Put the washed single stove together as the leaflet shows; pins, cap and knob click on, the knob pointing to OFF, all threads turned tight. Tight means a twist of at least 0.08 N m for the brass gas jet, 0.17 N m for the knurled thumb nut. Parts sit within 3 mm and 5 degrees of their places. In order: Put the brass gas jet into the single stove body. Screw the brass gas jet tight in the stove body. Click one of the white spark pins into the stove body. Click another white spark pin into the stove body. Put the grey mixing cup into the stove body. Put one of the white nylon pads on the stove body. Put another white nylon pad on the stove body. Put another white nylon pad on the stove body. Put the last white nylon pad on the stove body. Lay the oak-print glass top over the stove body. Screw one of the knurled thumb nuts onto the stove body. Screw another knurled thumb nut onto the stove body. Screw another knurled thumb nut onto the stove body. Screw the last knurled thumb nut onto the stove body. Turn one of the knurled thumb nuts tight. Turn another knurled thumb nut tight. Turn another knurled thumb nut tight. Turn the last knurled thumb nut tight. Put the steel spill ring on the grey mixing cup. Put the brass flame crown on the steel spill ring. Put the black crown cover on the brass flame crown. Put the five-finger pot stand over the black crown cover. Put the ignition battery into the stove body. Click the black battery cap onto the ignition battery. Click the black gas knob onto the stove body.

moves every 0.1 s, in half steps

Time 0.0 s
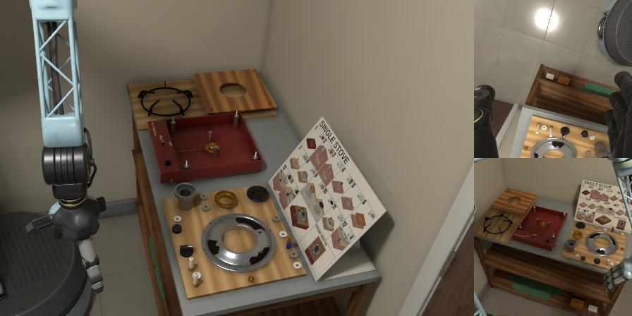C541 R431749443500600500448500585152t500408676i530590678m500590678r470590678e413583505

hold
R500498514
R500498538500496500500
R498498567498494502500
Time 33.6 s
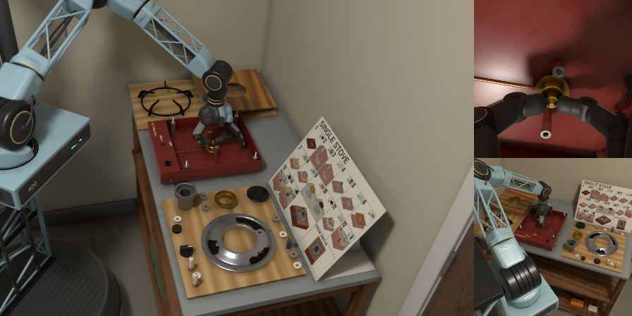C541 R502802615500600500595500532011t500480658i530599675m500515660r470599674e405673636

R498502500500584500500
R498502498500582500500i500497501r500496502
R500500500500558500500
R500502500500528500500
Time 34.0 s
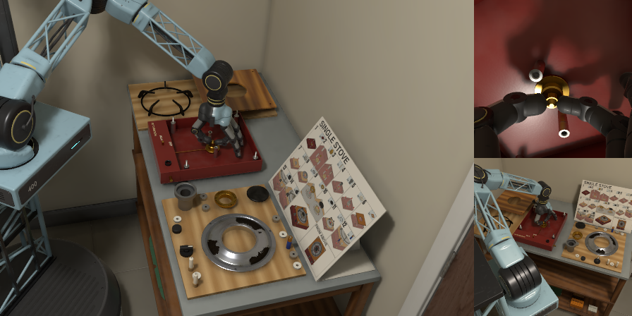C541 R502802614500600500598500482011t500480658i530595676m500515660r470595676e403679640

R500500500500512500500
R498502498500510500500e492524513
R499506494500510500500e481570535
R499506494500510500500e473602547
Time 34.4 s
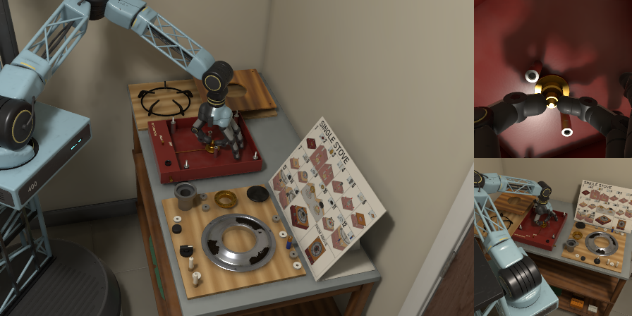C541 R502803614500600500597500474011t500480658i530595676m500515660r470595676e401686644

R498502500500508500500e467618548
R500502498500506500500e474620539
R499504496500504500500e484614527
R500502498e483616521
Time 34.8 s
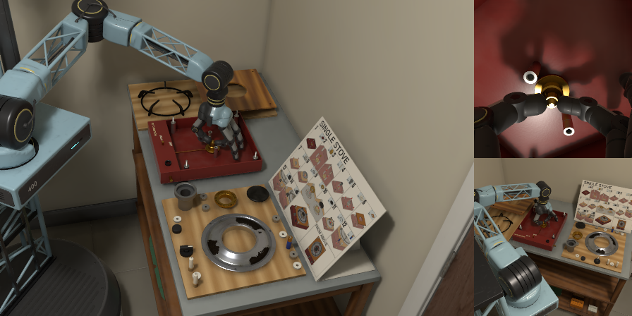C541 R502802614500600500595500470011t500480658i530595676m500515660r470595676e395711652

R498502500e490598512
R498502500502500500500e495554505
hold
hold
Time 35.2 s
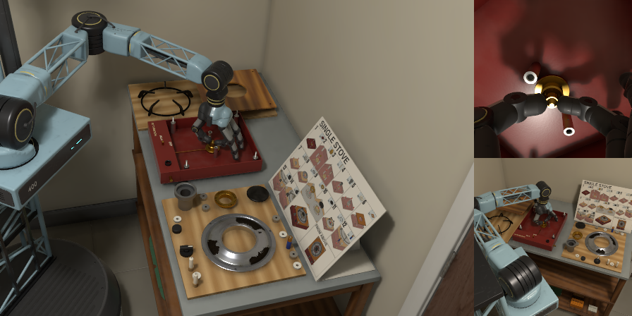C541 R502802614500600500595500469011t500481658i530595676m500515660r470595676e393724654

hold
hold
hold
hold
hold
R498502500
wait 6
Rt500504498m500492496
Rt500501500m500498500
Rt500499500m500501500
hold
Rt500499500
Rt500498500m500500499
Rt500495500m500503500
Rt500494500m500504500
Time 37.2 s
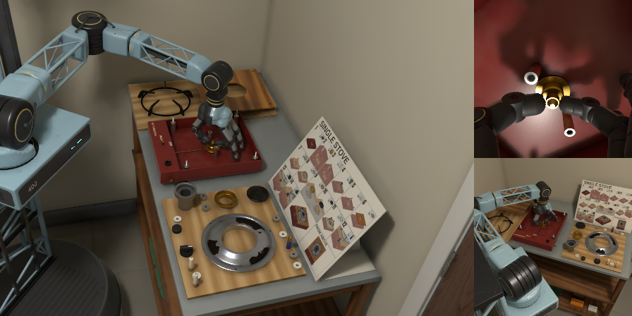C541 R502802615500600500595500470017t500478658i530595676m500518660r470595676e393724654

Rt500497500
Rt500500499i500507497r500507497
R500490498t500501500i500518490r500517491
R500468498t500501500i500520488r500517490
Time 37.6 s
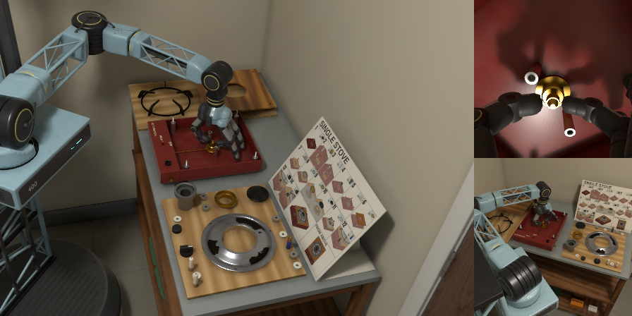C541 R502802614500600500595500470023t500475657i530602673m500521660r470602673e393723654

R498444498500490500500i500518488r500516490e494480501
R493424497500464500500i500513491r500513490e490472502
R489416496498438500500i500509493r500511491
R487416494500424500500r500507494
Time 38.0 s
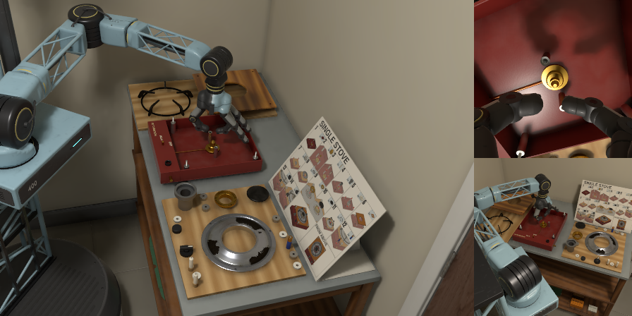C541 R500787614500600500600500495022t500476658i530622660m500521660r470620661e391716654

R487422492500422502500i500503498r500504496e491460497
R486426490498424502500r500502498e498504500
R487428492498424500500e501536504
R485430494498426500500e501532504
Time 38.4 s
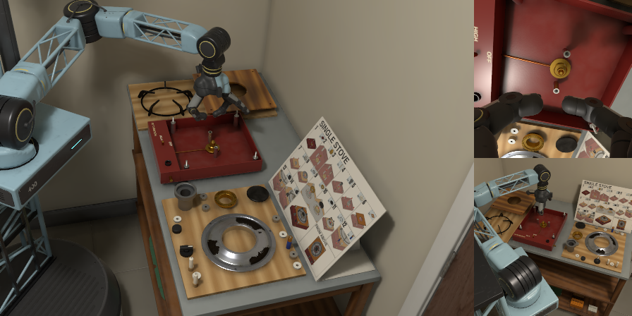C541 R497770612501600500586500552022t500476658i530624658m500521660r470624657e390714654

R485430492500426502500i500501499e508510499
R487432492500428502500e506488497
R489438494498436502500e503472495
R489452496498450502500e504486497
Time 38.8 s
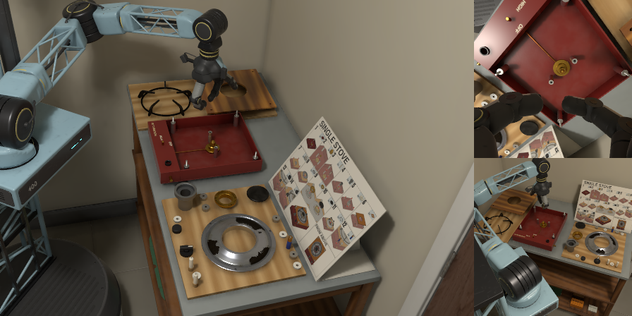C541 R494755611500600500547500588022t500476658i530623658m500521660r470624657e390713654

R495476497500474502500i500502498e504502499
R500494498e506504499
hold
hold
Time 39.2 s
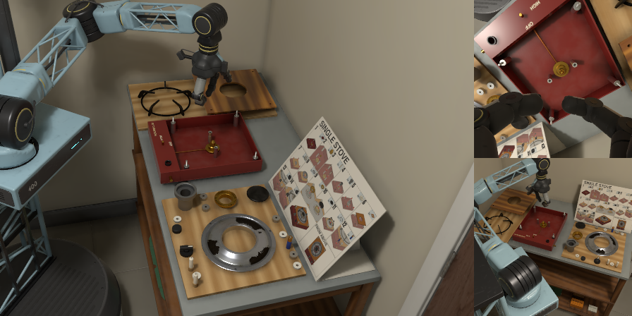C541 R494752611500600500537500593022t500476658i530623659m500521660r470624657e390713654

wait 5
R500500500
hold
R502500498
R505500495502500498500
R507502495504500497500
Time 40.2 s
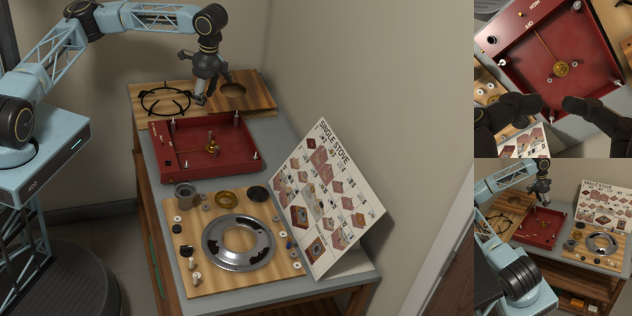C541 R494752610500600500537500593022t500476658i530623659m500521660r470624657e391713654

R507502495e502486498
R509502494504498497500e505478495
R511504492506498497500e505480495
R513506490506500497500e507482495
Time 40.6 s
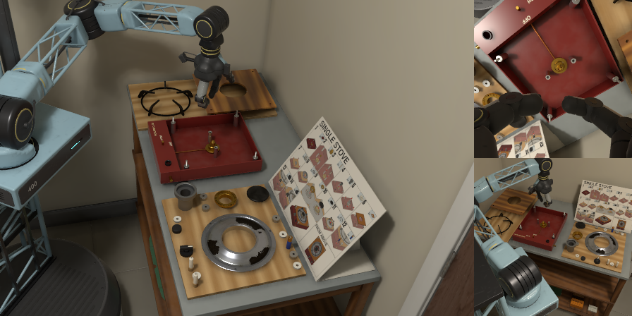C541 R496753609502600503536496593022t500476658i530623659m500521660r470624657e392709653

R513504490505500495500e505480495
R515504490507500495500e505478495
R517506489507500495500e509474493
R520506489507500495500e509474493
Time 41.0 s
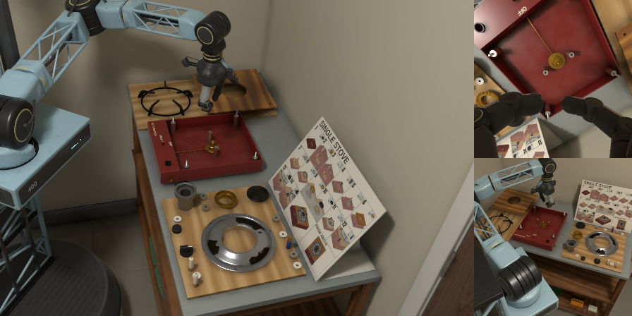C541 R500754607505600508536491593022t500476658i530623659m500521660r470624657e394704651

R518506487509500493500e511472490
R520506485509500493500e507468491
R520506485509502493500e510466488
R520508487511502492500e508466489
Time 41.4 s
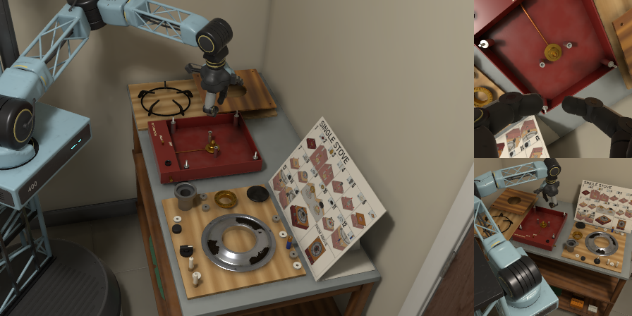C541 R504756604510598515536483592022t500476658i530623659m500521660r470624657e396697649

R522508486511502490500e508462487
R522508484509502491500e510460484
R522508484511502490500e511458482
R522508486511502490500e511456480
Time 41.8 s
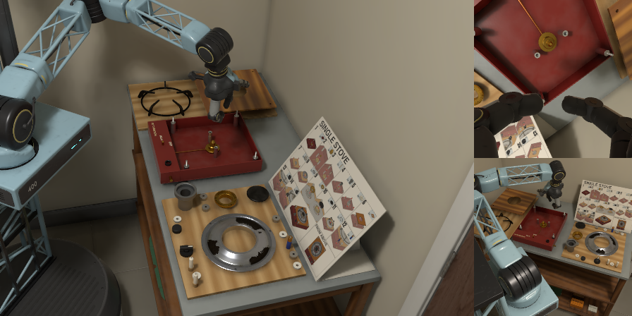C541 R510758602516596523536473589022t500476658i530623659m500521660r470624657e399689645

R522508486511504490500e509456480
R520510485511506490500e509454478
R520508485510506488500e508452476
R520506487508504489500e508452474
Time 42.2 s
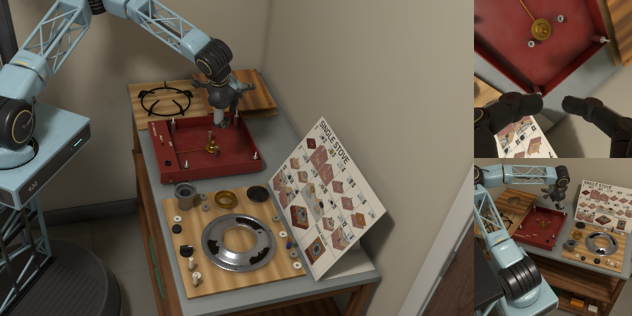C541 R515760599524592530536463585022t500476658i530623659m500521660r470624657e402678640

R518508487508506489500e508452472
R516508485509508491500e508452470
R514506486509508491500e507450469
R514506486508508489500e507448465
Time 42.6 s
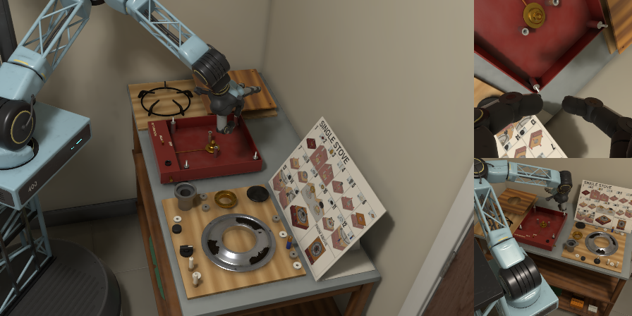C541 R519762596532588534538455581022t500476658i530623659m500521660r470624657e404668634

R514506488508508489500e507450465
R510504488509508491500e504450463
R508504489507510491500e502448461
R506504489507510491500e500448460
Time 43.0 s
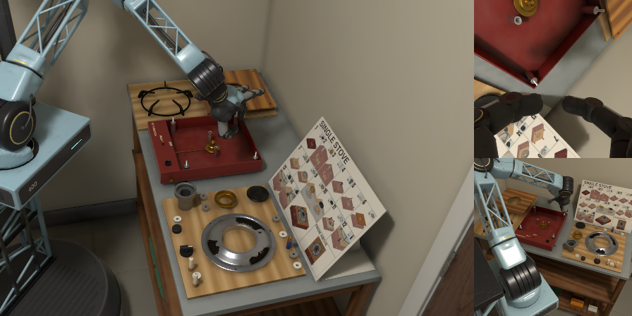C541 R522763594541583538539447575022t500476658i530623659m500521660r470624657e405656625

R502504490505510493500e499448458
R500502490505510493500e497450456
R498500490505512493500e497450454
R496500490503512493500e495450454
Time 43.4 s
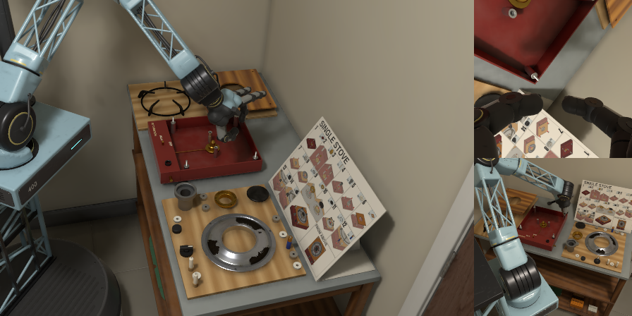C541 R522764591548579537542442569022t500476658i530623659m500521660r470624657e406645615

R495500493501510494500e495452452
R493502493499510494500e492454451
R493502491497510494500e492454449
R491502491495510495500e490456449
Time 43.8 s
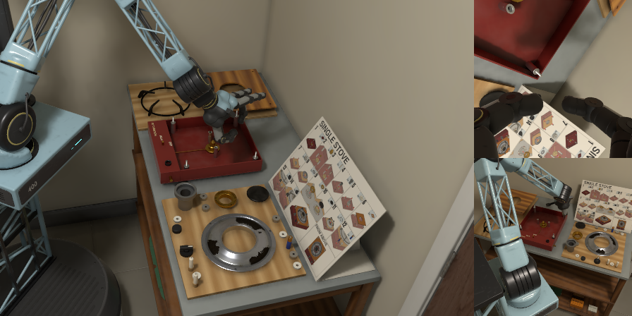C541 R521764590555577533544440566022t500476658i530623659m500521660r470624657e404635605

R493504493489510496500e490460451
R497506492483508497500e489468457
R501508492477504496500e493476467
R505508491473502496500e496484476
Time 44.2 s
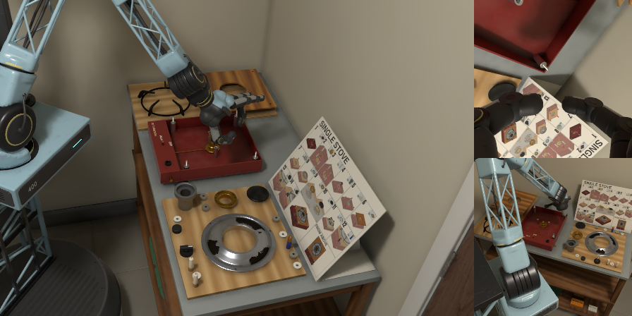C541 R520766588559578521546446571022t500476658i530623659m500521660r470624657e403628595

R509508491471500496500e499490484
R511508492471500496500e504496489
R513506494471502496500e509498493
R514506496471502498500e511500492
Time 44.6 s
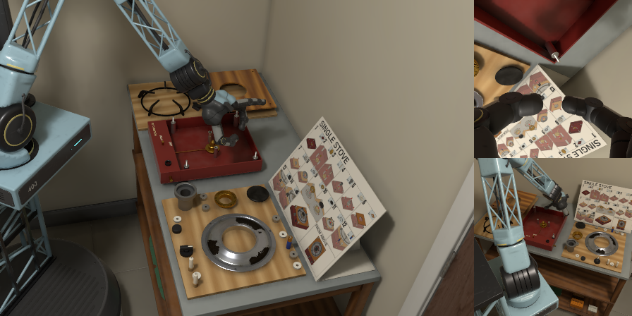C541 R523767586561579504545461581022t500476658i530623659m500521660r470624657e404627593

R514506496474502502500
R512504498477502506500
R509502503481504507500e521498478
R505500505485504510500e521498478
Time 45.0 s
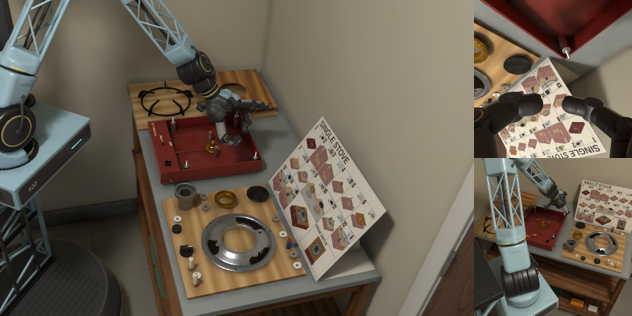C541 R525769585558580489547478585022t500476658i530623659m500521660r470624657e408627589

R499502508488504512500
R494502511492504513500e520496475
R490502514495502517500e522496470
R488500516497500519500e520496471
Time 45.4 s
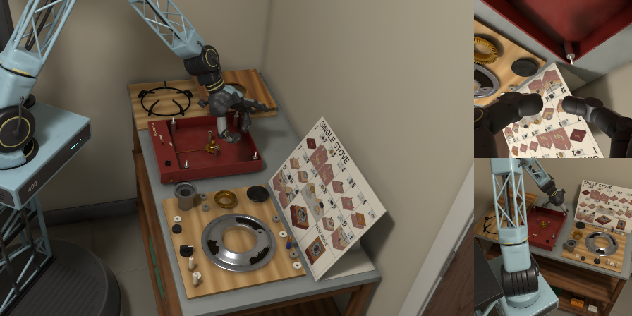C541 R524769587549585481551489585022t500476658i530623659m500521660r470624657e412626584

R483500521499500518500e518496473
R479498523501500518500e516496473
R480496525501500518500e514496473
R478494526503498520500e514498475
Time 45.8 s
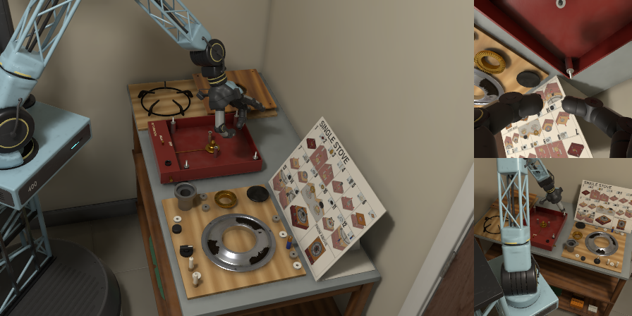C541 R519769592537591481552497585022t500476658i530623659m500521660r470624657e415625579

R476492530505496519500
R474492530505496519500
R476490530505496519500
R476490530507494519500
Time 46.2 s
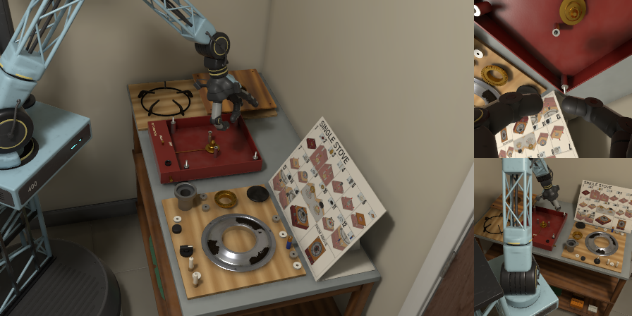C541 R514767599524596484549502587022t500476658i530623659m500521660r470624657e417625574

R476488530509494517500e507498483
R476486530509494517500
R478486530508494515500
R482486525508494513500
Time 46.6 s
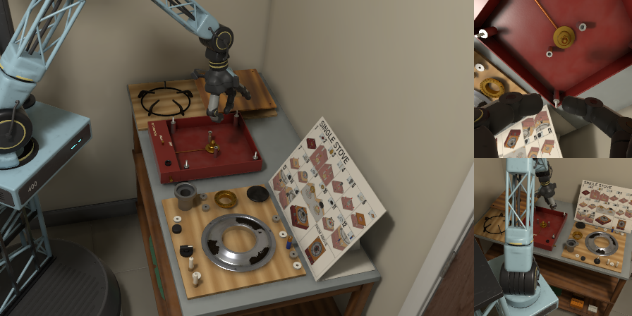C541 R508765606513599491545502589022t500476658i530623659m500521660r470624657e419624571

R481486523506494513500
R481486523506494513500
R485486521508496511500
R487488518507496509500
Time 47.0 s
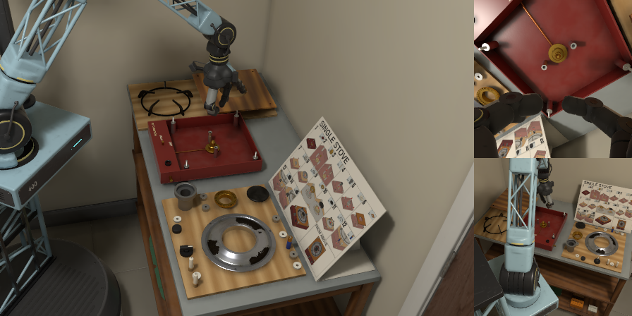C541 R504762611505600496541501591022t500476658i530623659m500521660r470624657e420624568

R488490514505496507500
R492492513505496505500
R493492509503498504500
R495494505
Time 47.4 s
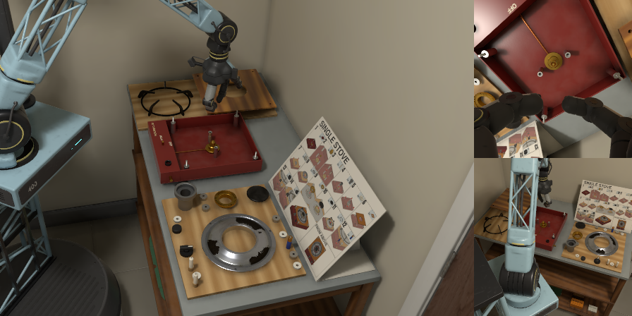C541 R502760614501600499538500592022t500476658i530623659m500521660r470624657e420623566

R497496505502500502500
hold
hold
hold
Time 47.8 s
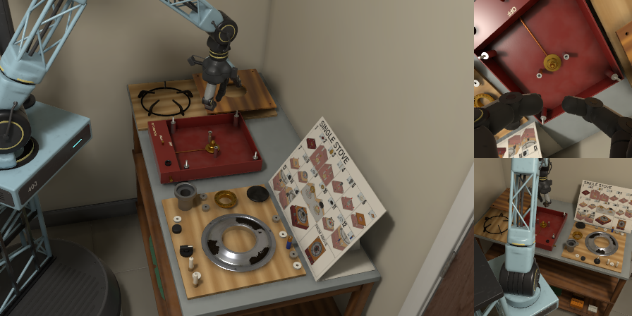C541 R502759615500600500538500592022t500476658i530623659m500521660r470624657e420623566

R500504498
R500518498
R500538500
R500560500
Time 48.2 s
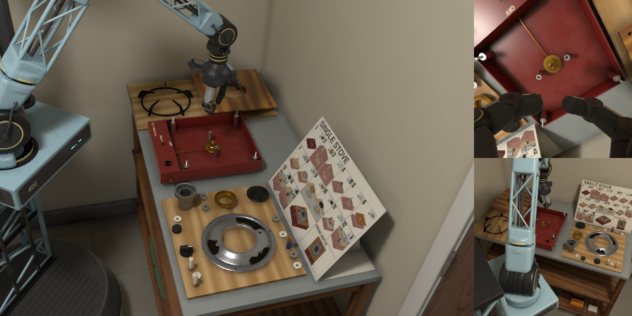C541 R502763615500600500538500592022t500476658i530623659m500521660r470624657e422625567

R500576500498498500500e530528526
R498588498e535534529
R498594500500500500500e541538526
R500590498e540540524
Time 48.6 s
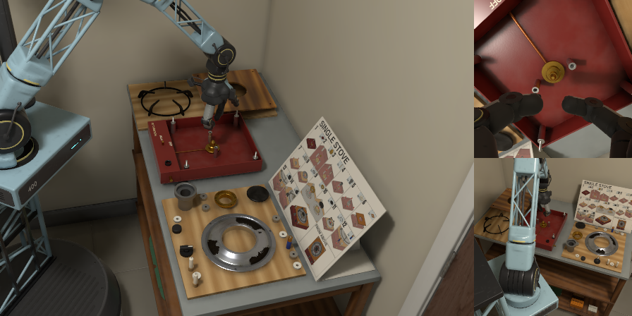C541 R501782615499600499538501593022t500476658i530623659m500521660r470624657e430632573

R500582500
R498564500
R498546500
R498524498
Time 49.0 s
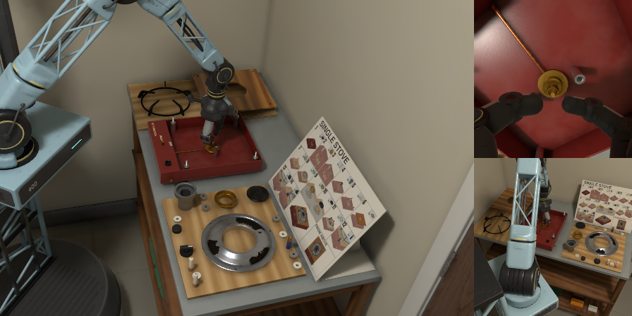C541 R501797615499600499538501593022t500476658i530623659m500521660r470624657e437640577

hold
hold
hold
R500508500
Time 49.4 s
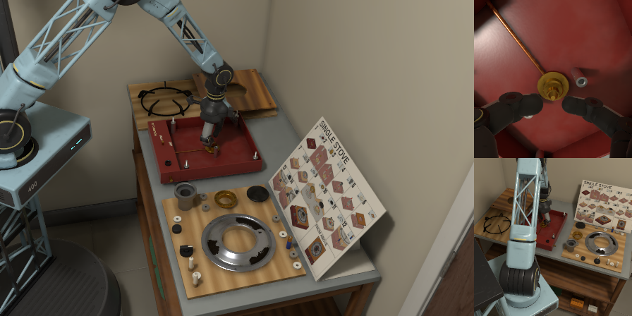C541 R501798615500600500538500593022t500476658i530623659m500521660r470624657e437640577

R500518500
R500522502
R500520502
R500512500
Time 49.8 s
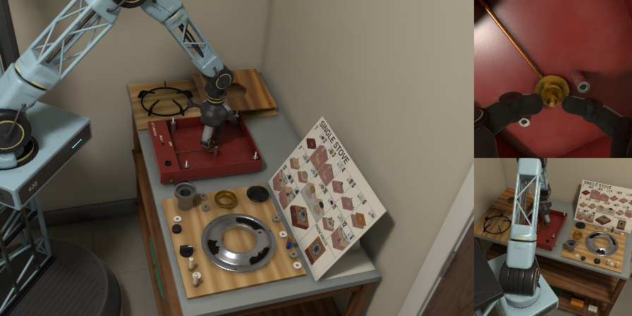C541 R501802615500600500538501593022t500476658i530623659m500521660r470624657e439642578

hold
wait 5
Rt500502500i500502498m500498500
Rt500505500m500495500
hold
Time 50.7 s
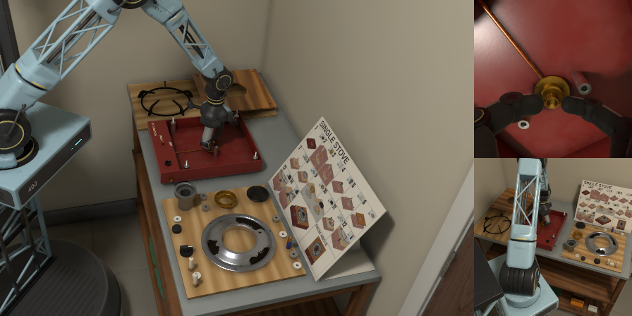C541 R501803615500600500538500593019t500477657i530622659m500519660r470624657e440643578

Rt500504500m500495500
Rt500499500m500499500
Rt500501499i500502498m500496498r500499501
Rt500504498i500498501m500492496r500495504
Rt500506497i500494505m500489494r500493506
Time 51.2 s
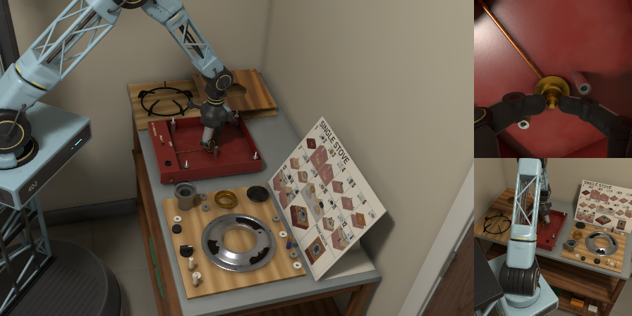C541 R501803615500600500538500593014t500479657i530620661m500516660r470623658e440643578

R500500500500508500500i500493506r500492506
R500500498500544500500t500507497i500494504m500489495r500492506
R500500498500584500500i500495504r500492506
R500500498500604500500i500495503r500492505
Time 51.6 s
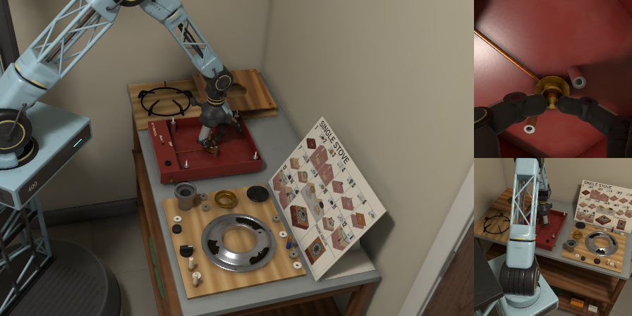C541 R501803615500600500566501575012t500481657i530611668m500515659r470613666e437643582

R500500498500608500500i500494504r500492505
R498500500500606500500r500492505e470506551
R498500500500606500500i500495503r500492505
R498500500500606498500i500497501r500492504
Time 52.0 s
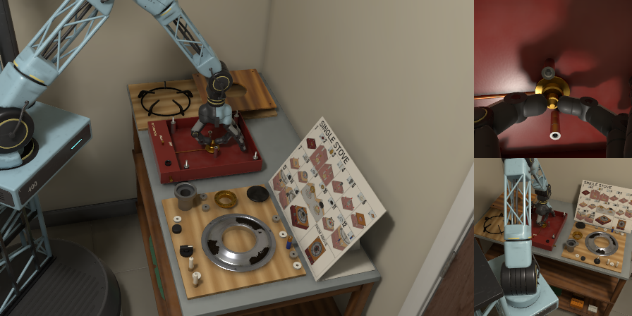C541 R502803615499600500600501503011t500481657i530605672m500516660r470604672e432644592

R498500498500602498500i500498501r500491504
R498500500500592500500t500504498m500492496r500496502
R498500500500554500500t500501499i500501500m500497499r500503499
Rt500499500m500499500r500506498
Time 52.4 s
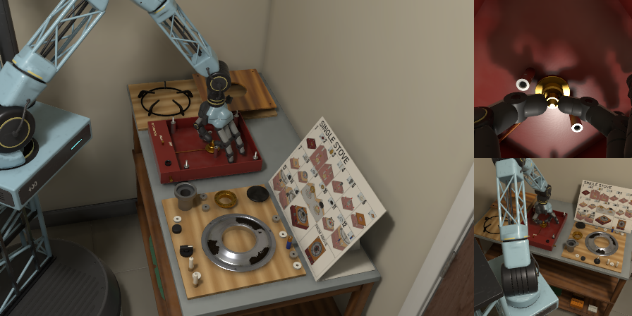C541 R502802615500600500582501443012t500481657i530604673m500516660r470598675e427646600

R498500500500500500500m500501500
Rt500499500r500502499
Rt500498500m500500499
R500500500t500496500m500503499
hold
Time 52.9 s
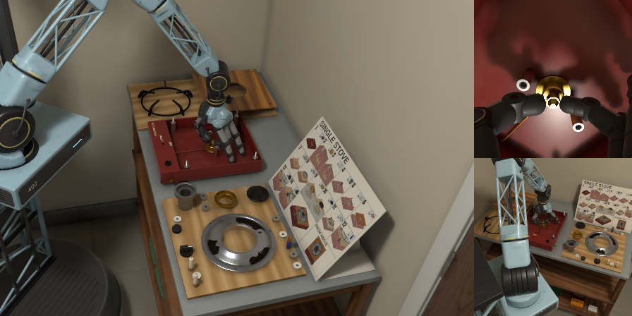C541 R501802615499600500582501443017t500479657i530604673m500519660r470602673e427646600

Rt500498500
Ri500507495m500502500r500507496
R500500500500490500500i500513490r500514491
R500500500500454500500t500500501i500515489r500516489
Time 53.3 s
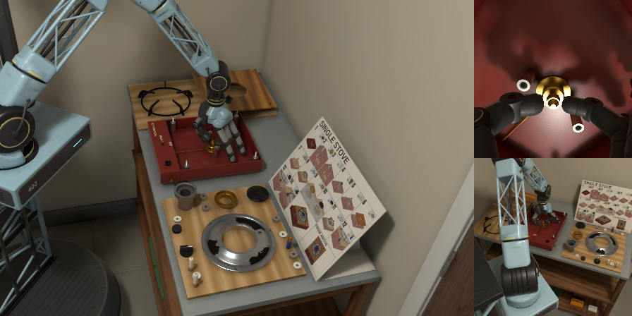C541 R501803615499600500584501446022t500477657i530609669m500521660r470609669e427646599

R500500500500416500500i500513490r500514490e518490471
R502500498500400500500i500509493r500509493
R500500500500398500500r500505495
R502498500500398500500i500505496r500502498
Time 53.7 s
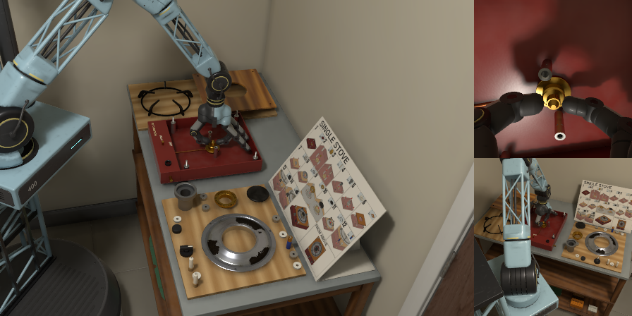C541 R501803615500600500599500513022t500476658i530620661m500522660r470623659e432644592

R502498500500396500500i500505496
R500498500500394500500
R500498500500392500500
R500500500500404502500t500502500m500498501r500504497
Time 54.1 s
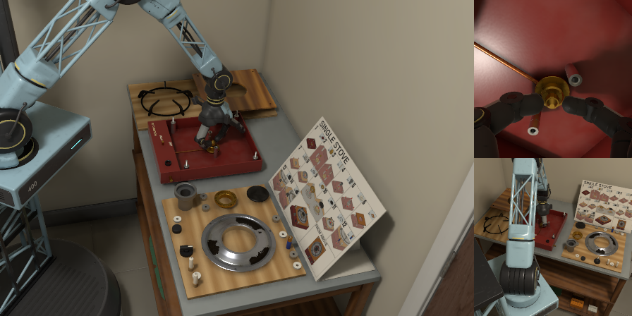C541 R501802615500600499559500581022t500476658i530624657m500522660r470623658e438642581

R500500500500444502500t500505500m500496501
Rm500495500
R498500500502498500500t500504500m500495500
Rt500499500m500495500
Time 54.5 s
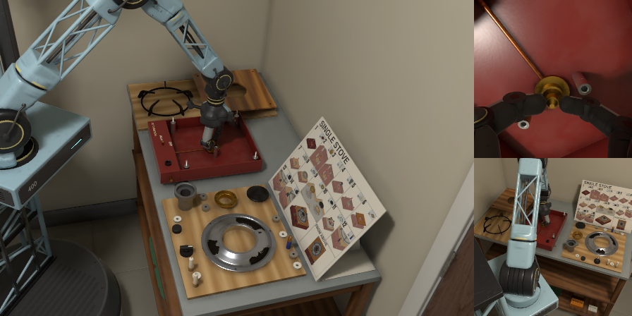C541 R501803615500600500537500593015t500480658i530624658m500517660r470625657e440643577

R500500500500502500500t500500499i500500499m500499499
Rt500502498i500499501m500495497r500498502
Rt500506496i500495504m500491494r500494505
R500500498500510500500t500507496i500493506m500489494r500492507
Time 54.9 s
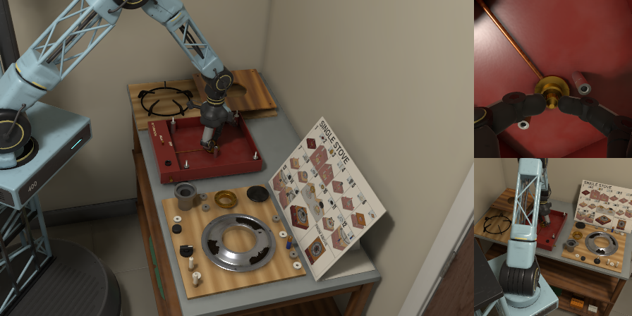C541 R501803615500600500538500593013t500480657i530621660m500516660r470623659e440643577

R500500498500550500500i500491507m500490495r500492506e484500527
R500500498500588500500t500506497i500492506m500490495r500492506
R498498500500604500500t500506498i500493505r500492506
R500500500500606500500i500494504m500489495r500492505
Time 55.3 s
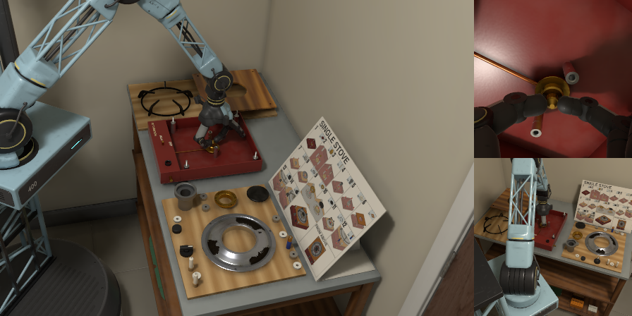C541 R501803615499600500581500559012t500481657i530611668m500516659r470613666e436643585

R498500498500606500500i500494504r500492505
R498500500500606500500r500493504
R498500498500606500500i500496502r500492504e468512554
R498500500498604500500
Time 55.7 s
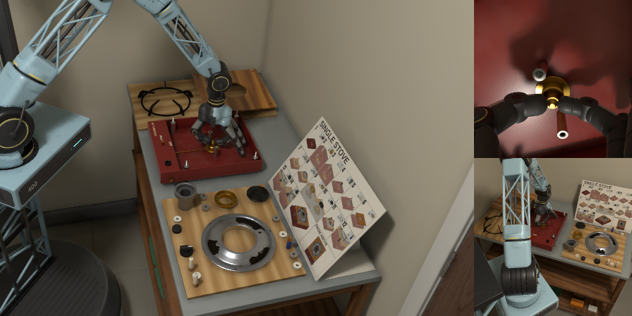C541 R502803615499600500598501481011t500481657i530605672m500516659r470604672e430645595

R498500500498588500500t500504498i500499500m500492496r500497502
R498500500500548498500t500501499i500502499m500498499r500503499
R498500500500514498500t500499500m500501500r500505498
hold
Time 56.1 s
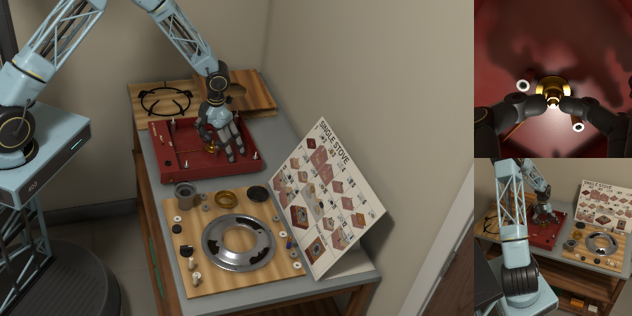C541 R501802615500600500582500443013t500481657i530606671m500517660r470604672e426646601

Rt500498500
Rt500498500m500500499
Rt500495500m500503499
Rt500497500
hold
